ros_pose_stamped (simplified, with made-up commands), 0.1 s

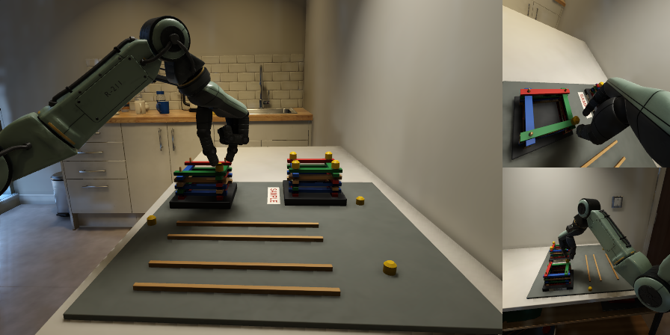R 556 305 129, 0 0 -100, 77 64 0, 11, tips 19 35 149, 21 77 150, 8 52 85, -13 50 77. Base. Camera 605 -366 284, 2 96 -26, 100 -3 -2
pose: {position: {x: 0.5559, y: 0.3053, z: 0.1288}, orientation: {x: 0.424, y: 0.906, z: 0.001, w: 0.000}}
gripper: {position: 0.0107}
thumb: {thumb_x: 0.0192, thumb_y: 0.0349, thumb_z: 0.1488}
index: {index_x: 0.0211, index_y: 0.0772, index_z: 0.1498}
middle: {middle_x: 0.0085, middle_y: 0.0521, middle_z: 0.0854}
ring: {ring_x: -0.0132, ring_y: 0.0495, ring_z: 0.0775}
base: {forward: 0.0000, left: 0.0000, turn_left: 0.000}

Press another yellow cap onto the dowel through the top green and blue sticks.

pose: {position: {x: 0.5827, y: 0.2779, z: 0.1366}, orientation: {x: 0.443, y: 0.896, z: -0.001, w: -0.001}}
gripper: {position: 0.0110}
thumb: {thumb_x: 0.0195, thumb_y: 0.0353, thumb_z: 0.1488}
index: {index_x: 0.0202, index_y: 0.0772, index_z: 0.1497}
middle: {middle_x: 0.0080, middle_y: 0.0517, middle_z: 0.0885}
ring: {ring_x: -0.0133, ring_y: 0.0489, ring_z: 0.0789}
base: {forward: -0.0002, left: 0.0000, turn_left: 0.000}
